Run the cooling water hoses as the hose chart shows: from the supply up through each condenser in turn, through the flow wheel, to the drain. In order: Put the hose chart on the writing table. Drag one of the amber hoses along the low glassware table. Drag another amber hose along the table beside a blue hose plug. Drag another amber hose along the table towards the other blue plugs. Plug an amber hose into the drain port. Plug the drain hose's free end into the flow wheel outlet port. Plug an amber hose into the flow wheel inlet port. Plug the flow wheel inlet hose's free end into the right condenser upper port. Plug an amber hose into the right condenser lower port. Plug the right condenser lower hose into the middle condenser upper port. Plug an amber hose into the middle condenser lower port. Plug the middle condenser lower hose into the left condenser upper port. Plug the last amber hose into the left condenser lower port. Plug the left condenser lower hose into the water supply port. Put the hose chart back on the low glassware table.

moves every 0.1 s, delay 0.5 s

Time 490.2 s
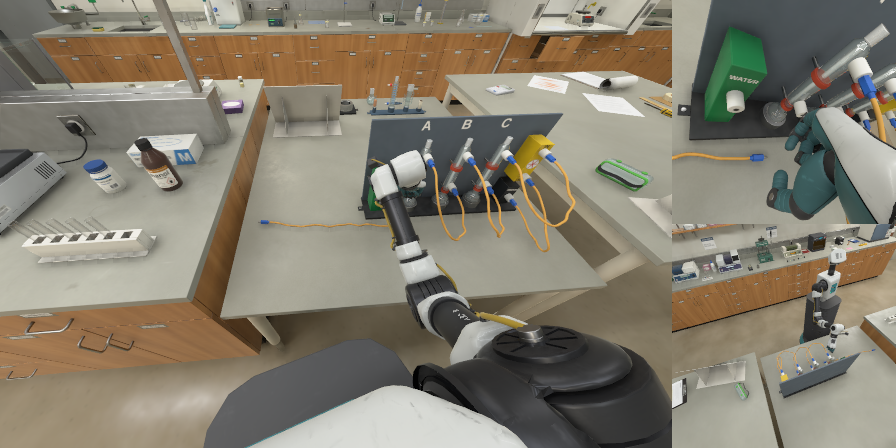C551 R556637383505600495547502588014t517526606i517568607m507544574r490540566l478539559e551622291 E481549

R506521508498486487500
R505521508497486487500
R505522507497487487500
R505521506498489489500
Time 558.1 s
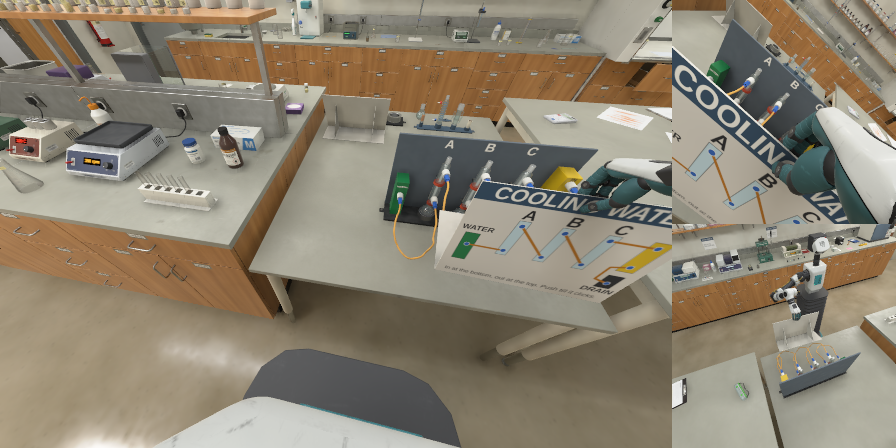C550 R623579327501599515507485599000t515541624i521554625m505553623r488551621l473553609e627578227 E511549

B501528504
B501517502
B500507501
B500507501
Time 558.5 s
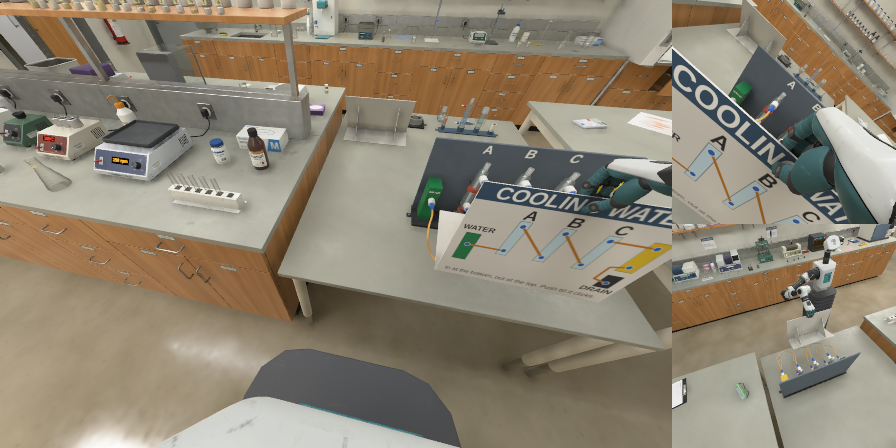C550 R624579327501599515507485599000t515541624i521554625m505553623r488551621l473553609e626578227 E512549

B502516502
B503527504
B504537505
B505547507
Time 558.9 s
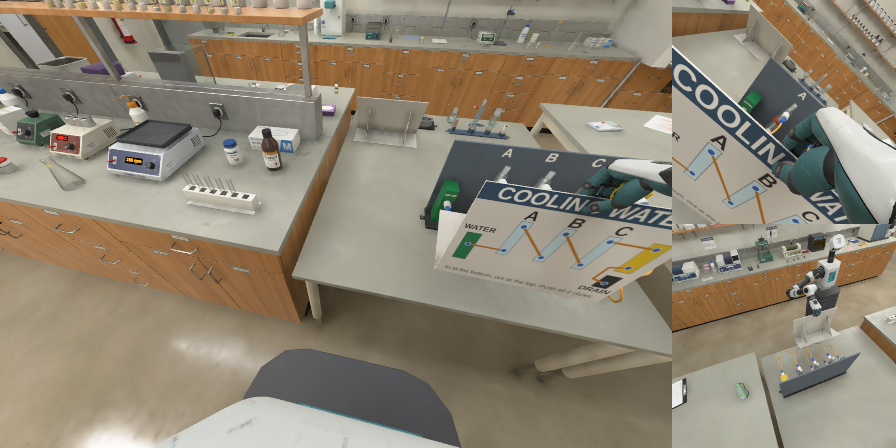C550 R625579327501599515507485599000t515541624i521554625m505553623r488551621l473553609e626577227 E512549

B507555508
B507561509
B507563509
B507565509
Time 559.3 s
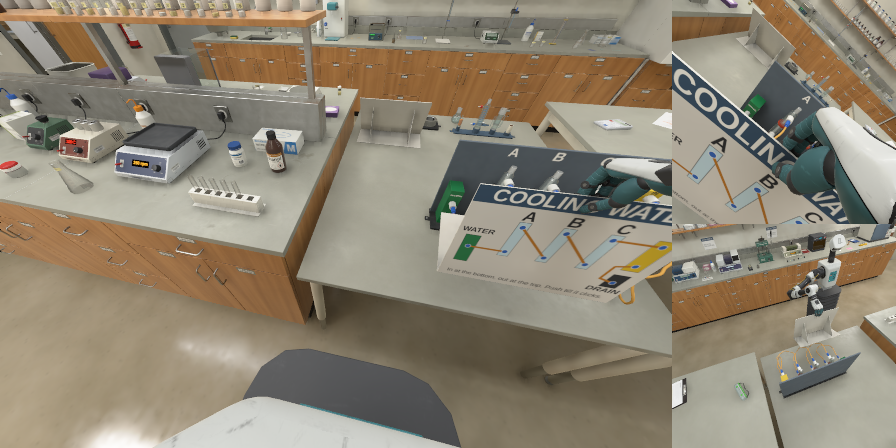C549 R622579327501599515507485599000t515541624i521554625m505553623r488550621l473553609e621579230 E511549

B507565509
B507564509
Rt501527487m500495497 B507561509
B506554508
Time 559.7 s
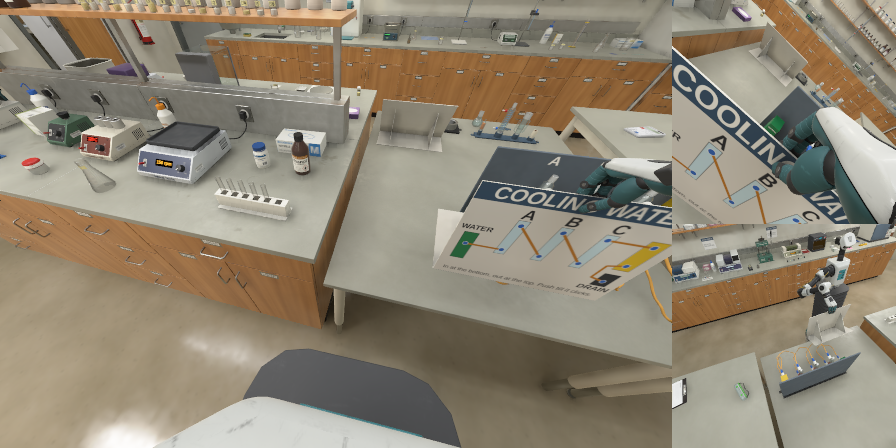C550 R623579327501599515507485599000t515541624i521554625m505553623r488551621l473553609e624578228 E512549

B505547507
B504539505
B503529504
B502519503
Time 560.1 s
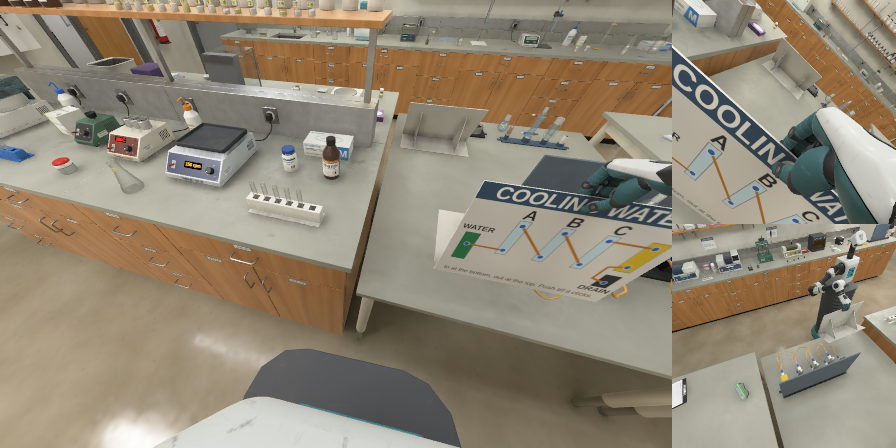C550 R624579327501599515507485599000t515541624i521554625m505553623r488551621l473553609e625578228 E512549

hold
hold
hold
hold
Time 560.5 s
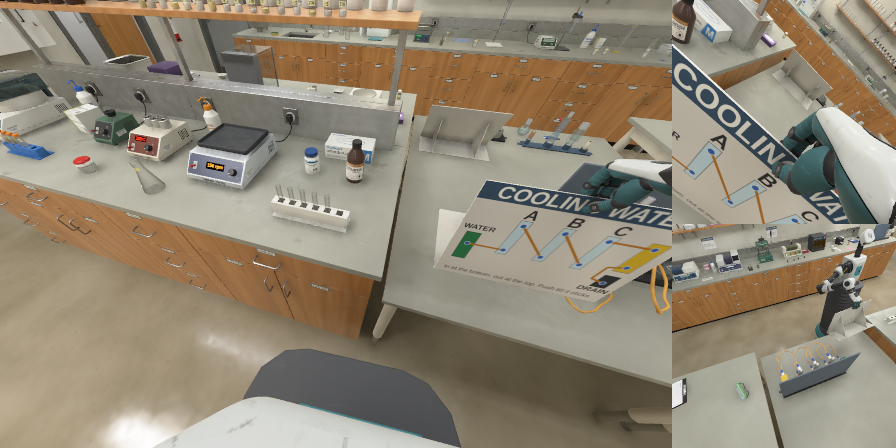C550 R625579327501599515507485599000t515541624i521554625m505553623r488551621l473553609e626577227 E512549

hold
hold
hold
hold
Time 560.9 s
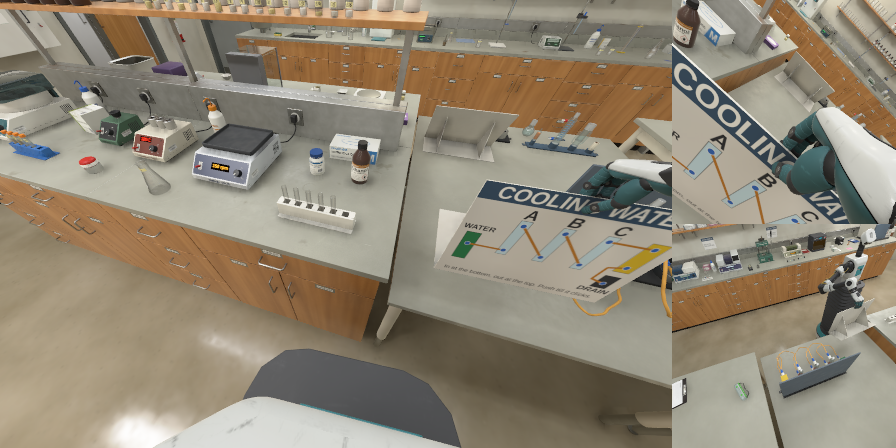C550 R624579327501599515507485599000t515541624i521554625m505553623r488551621l473553609e624578227 E512549

hold
R499497500 E499500
R498497500 E484500
E457500
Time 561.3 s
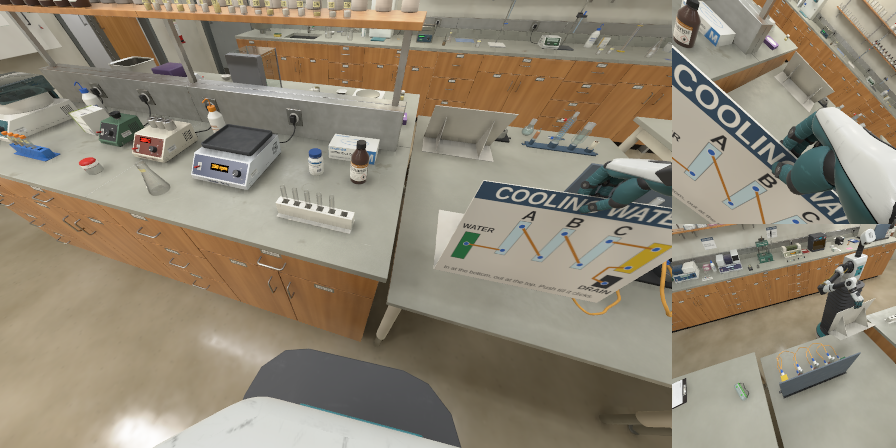C550 R623579327501599515507485599000t515541624i521554625m505553623r488551621l473553609e624578228 E512549

E423500
E392500
E369500
E357500
